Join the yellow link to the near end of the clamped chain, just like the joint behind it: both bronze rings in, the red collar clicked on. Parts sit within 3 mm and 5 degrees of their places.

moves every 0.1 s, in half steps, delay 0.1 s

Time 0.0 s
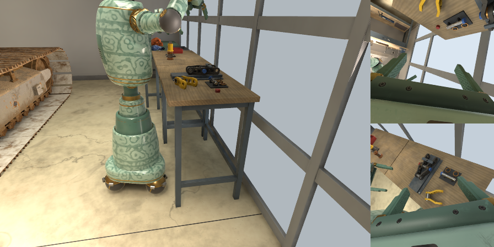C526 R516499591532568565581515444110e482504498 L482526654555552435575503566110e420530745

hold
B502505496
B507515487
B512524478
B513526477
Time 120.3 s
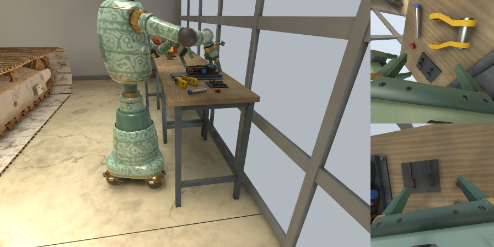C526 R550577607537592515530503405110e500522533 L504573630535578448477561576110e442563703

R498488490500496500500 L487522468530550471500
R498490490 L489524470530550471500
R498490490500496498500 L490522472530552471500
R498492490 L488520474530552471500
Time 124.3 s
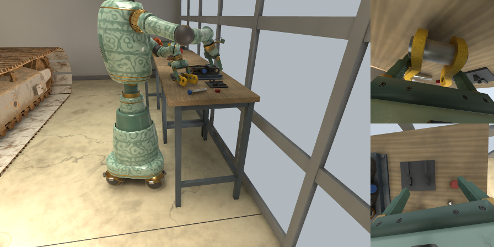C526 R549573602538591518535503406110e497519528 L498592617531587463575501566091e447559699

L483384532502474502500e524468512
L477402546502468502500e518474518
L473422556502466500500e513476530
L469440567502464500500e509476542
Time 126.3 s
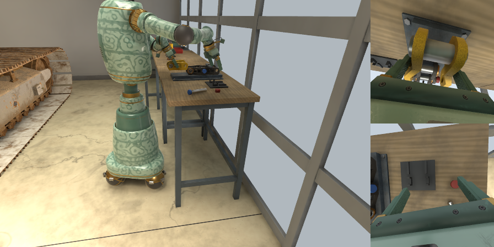C526 R549573602538591517535503406110e496519528 L483585669549587509482499598091e436555730

L516508500
L520508502
L520506504
L520504504
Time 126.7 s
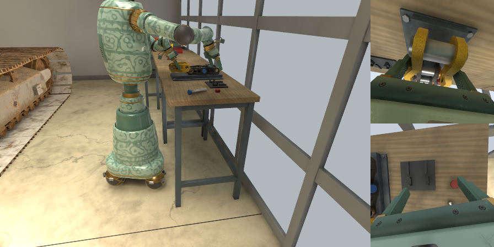C526 R549573602538591517535503406110e496519528 L488589669549587509482499598091e436555729

L518504504
L516502504
L512502504
L512500502
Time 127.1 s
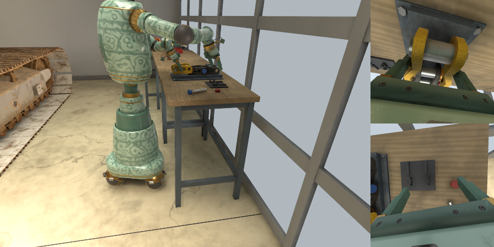C526 R549573602538591517535503406110e496519528 L492592670549587509482499598091e437555729

L510502502
L508502502
L504502502
L500502500
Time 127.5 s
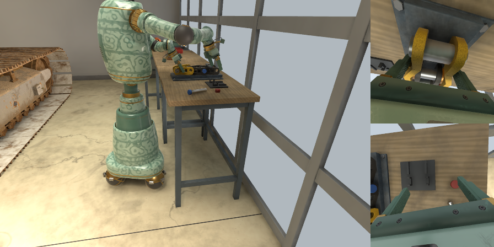C526 R549573602538591517535503406110e496519528 L494594670549587509482499598091e437555729

L498498500
L498498500502498498500
hold
hold
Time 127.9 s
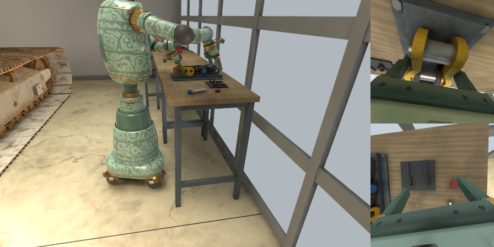C526 R549573602538591517535503406110e496519528 L495595670549587509482500598091e437555729

hold
L496490498500500500500
hold
hold
L498490500
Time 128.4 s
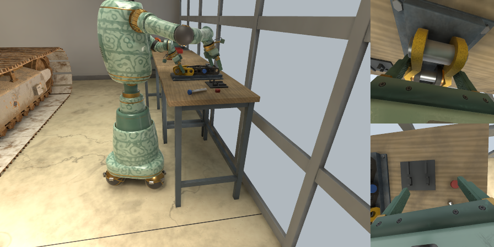C526 R549573602538591517535503406110e496519528 L494595670548587509482500598091e437555729

L500498500500500498517
hold
hold
hold
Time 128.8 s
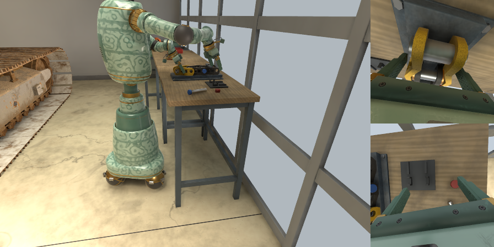C526 R549573602538591517535503406110e496519528 L495594670549587509482500598108e437555729

hold
L496486500502500500500
L492464500
L490436498
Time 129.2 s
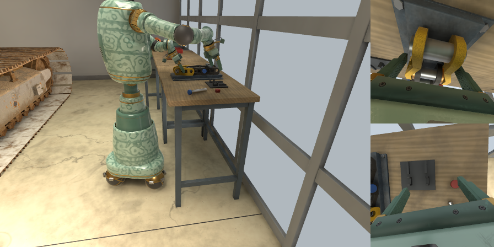C526 R549573602538591517535503406110e496519528 L494591670549586510482499598108e438554729

L488418496
L490418496
L492430498
L494456498
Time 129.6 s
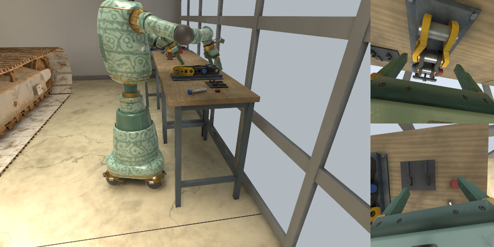C526 R549573602538591517535503406110e496519528 L492577670549586510482499598108e442549729

L496482500
hold
hold
L500500500500500498500
